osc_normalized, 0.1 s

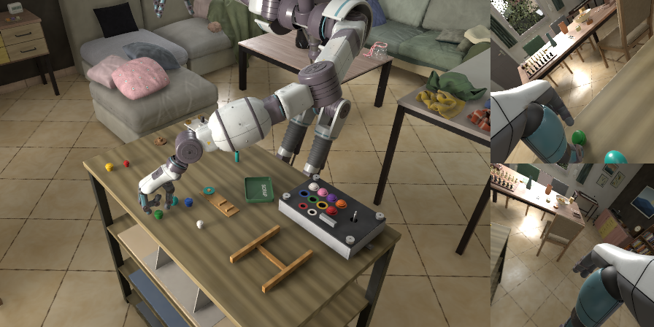R 419 -459 1313, -1 0 -100, 90 -44 -1, 119, tips 21 -14 152, 30 130 154, 6 130 155. L 964 225 947, 1 0 -100, -96 29 -1, 23, tips 21 -28 153, 22 -88 155, 8 -54 93. Base. Camera 1390 1165 1862, -52 -61 -60, -76 65 0

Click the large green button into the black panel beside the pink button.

[0.000, 0.000, 0.000, 0.000, 0.000, 0.000, -1.00, 0.000, 0.000, 0.000, 0.000, 0.000, 0.000, 0.000, 0.000, 0.000, 0.003, 0.002, -0.018, 0.000, 0.000, 0.000, 0.62, 0.000, 0.000, 0.000, 0.000, 0.000, 0.000, 0.000, 0.000, 0.000, 0.000, 0.000, 0.000]
